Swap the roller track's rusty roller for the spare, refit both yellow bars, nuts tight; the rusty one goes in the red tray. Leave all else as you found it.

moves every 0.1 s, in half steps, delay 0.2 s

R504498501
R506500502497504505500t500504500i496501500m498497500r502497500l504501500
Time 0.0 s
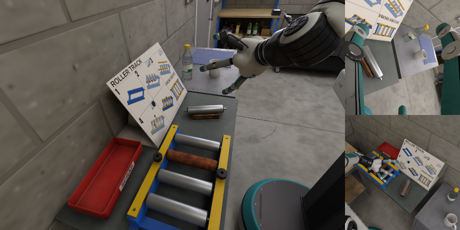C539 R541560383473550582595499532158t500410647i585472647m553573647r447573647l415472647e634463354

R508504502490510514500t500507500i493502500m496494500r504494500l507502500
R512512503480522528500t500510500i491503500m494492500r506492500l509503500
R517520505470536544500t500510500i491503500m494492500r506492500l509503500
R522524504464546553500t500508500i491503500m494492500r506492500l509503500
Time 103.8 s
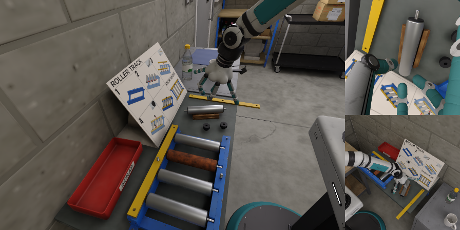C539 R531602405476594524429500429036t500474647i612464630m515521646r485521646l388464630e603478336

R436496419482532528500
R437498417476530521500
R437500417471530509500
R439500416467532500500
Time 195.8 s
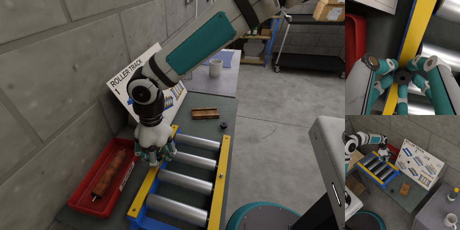C539 R482612336500600500570500429034t500475646i524493647m515520647r485520647l476492646e567494325

R502498501499468502500
hold
hold
R504498501500504500500i499500500
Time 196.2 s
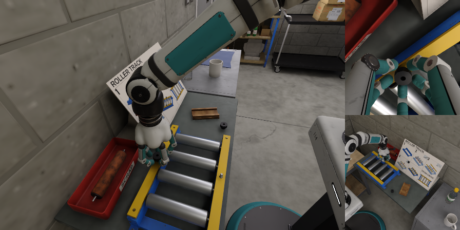C539 R482613336500600500594500465034t500475646i524493647m515520647r485520647l476492646e567494325

R504498501500506500500t500503500i496501500m497497500r502497500l504501500
R502498501500506500500t500504500i495501500m497496500r503496500
R501498502500512500500t500504500i495502500m497496500r503496500l504501500
R502500501500544500500t500504500i499500500m500499500r503496500l505501500
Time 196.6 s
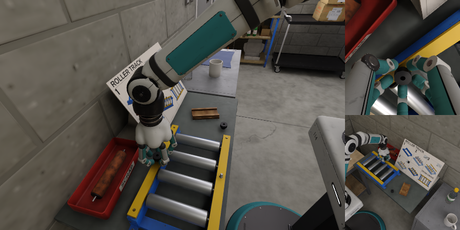C539 R482612336500600500593500462031t500476646i522493647m514519647r486519647l478493647e567494325

R502500501500580500500t500504500r500500499l505501500
R502500501500598500500t500502499i494503497m495495497r503495497l504501498
R504500501500604500500t500507496i486506493m490489493r507489494l510503494
R504498501500606500500t500511493i480507489m486484489r511484490l516505490
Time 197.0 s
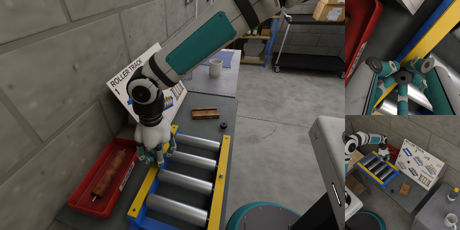C539 R482612336500600500576500435027t500479647i521493647m514518647r488518647l481494647e567494325

R502498501500606500500t500512493i481507489l517505490
R502498501500606500500
R502498501500606500500t500511494
R502498501500606500500r511486490l517504490
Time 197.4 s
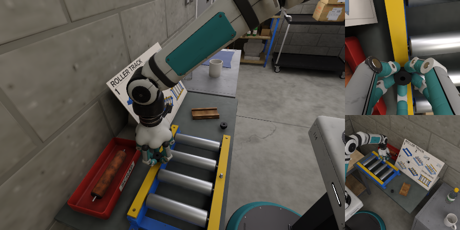C539 R482613336500600500499500400024t500480646i519493647m513516646r488516646l481494646e566494325

R502498501499606502500m487486490
R502498501499606502500
R502498501500606500500r512487491
R502498501500606500500
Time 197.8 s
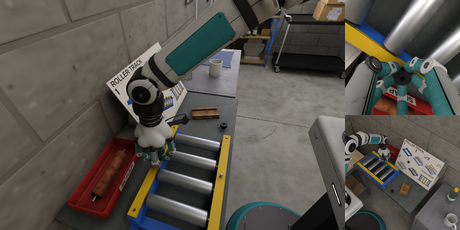C539 R482613336500600500435500424024t500480646i519493647m513516646r488515646l481494646e567494325

R502498501500606500500
R502498501500606500500
R502498501500606500500
R502498501499606502500
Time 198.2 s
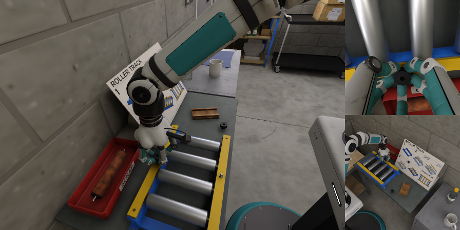C539 R482613336500600500400500492024t500480646i518493646m512516646r488516646l481494646e566494325

R502498501499606502500
R502498501500606500500i483508490m487487490r512487491l518504490
R502498501500604500500
R501498502499604502500
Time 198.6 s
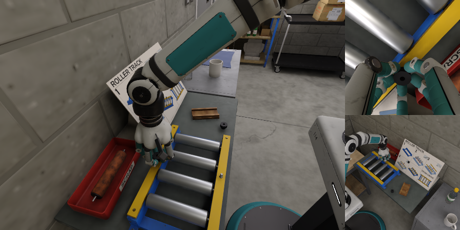C539 R482613336500600500431500573024t500480646i518493646m512516646r488516646l481494646e566494325

R501498502499606502500
R501498502500606500500
R502498501500606500500
R502498501500606500500
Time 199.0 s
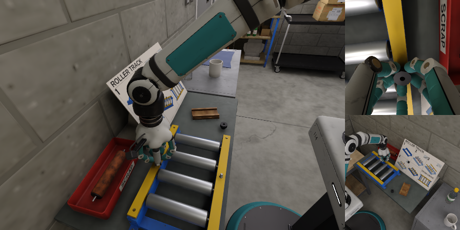C539 R482613336500600500493500600024t500480646i518494646m512516646r487516646l481494646e566494325

R502498501499606502500r513488490
R502498501499606502500
R502498501500606500500
R502498501500604500500
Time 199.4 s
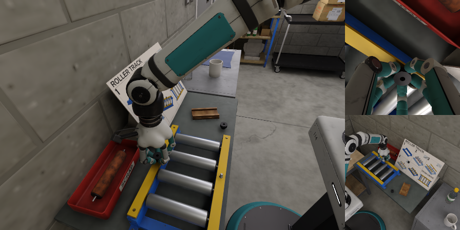C539 R482613336500600500566500575024t500480645i519494646m512516646r487516646l481494646e566494325

R502498501500574500500
R502498501499532502500
R502498501499508502500
hold
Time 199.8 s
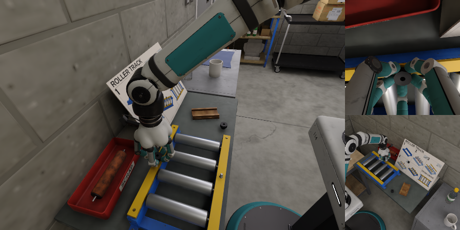C539 R482613336500600500599500513024t500480645i519494646m512516646r488516646l481494646e566494325

Rt500510495i484506491m488488491r512489492l516504491
R502498501500498500500t500504498i493503497m494494497r506495497l508502497
R502498501500496500500t500499500i500500501m500499500r500499500l500500501
R504498501500494500500i501500500m501500500r500501500l499500500
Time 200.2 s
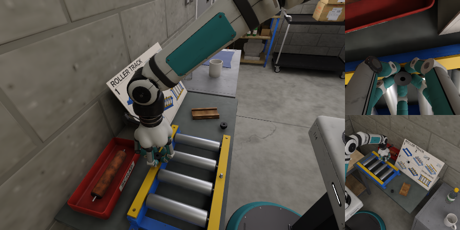C539 R482613336500600500599500512024t500480645i519494646m512517647r488516646l481494646e566494325

R504498501500490500500m500500499r500501499
R501500502500466500500t500499500i500500499m500500499r500501499l499500499
R501498502500430500500t500498499i501499499m501501499r499502499l498499499
R504498501500406500500t500498500i502499499m501502500r499502500l498499500
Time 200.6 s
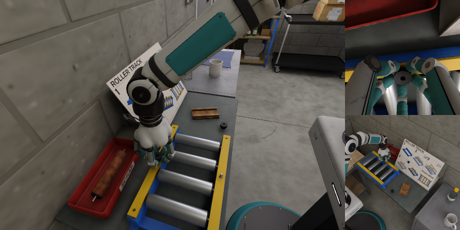C539 R482613336500600500597500525028t500478646i521494647m513518647r486518646l480493646e566494325

R504498501500396500500t500499500m501502500l498499500
R504498501498394499500i502499500m501502500l498500500
R501498502498394499500t500499500m501501500
R501498502500394500500t500499501i501499500r500501500
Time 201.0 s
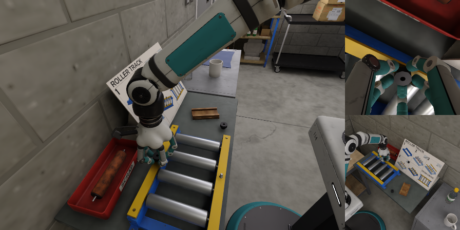C539 R482613335500600500555500584032t500477646i523493646m514520647r485519646l477492646e566494325

R502498501499394502500t500498501
R504496501499396502500
R503498503500396500500
R502498501500394500500
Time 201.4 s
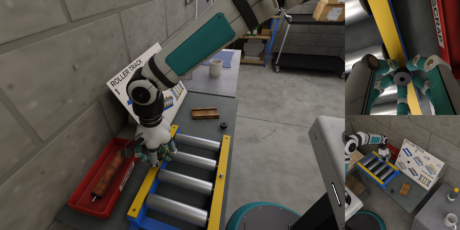C539 R482613336500600500479500598034t500475646i524492646m515521647r485520646l476493646e567494325

R502498501500394500500
R504498501500394500500
R504498501500394500500
R502498501500394500500
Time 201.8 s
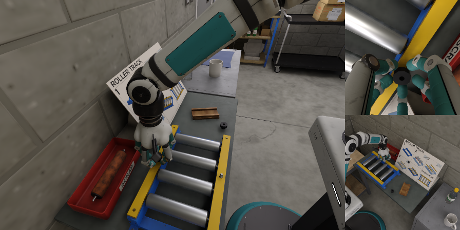C539 R482613336500600500416500554034t500475646i524492646m515521647r485520646l476493646e567494325

R502498501500394500500
R502498501500394500500
R503498503500394500500
R503498503500394500500
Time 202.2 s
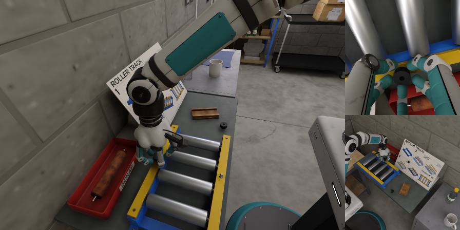C539 R482613336500600500401500488034t500475646i524492646m515521647r485520646l476493646e566494325

R502498501500396500500
R502498501500396500500
R502498501500394500500
R504498501500394500500
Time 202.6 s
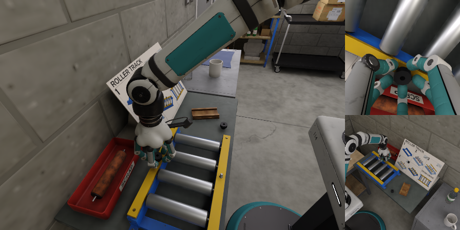C539 R482613336500600500438500421034t500475646i524492646m515521647r485520646l476493646e566494325

R504498501499394502500
R502498501499394502500
R501498502500394500500
R501498502500394500500
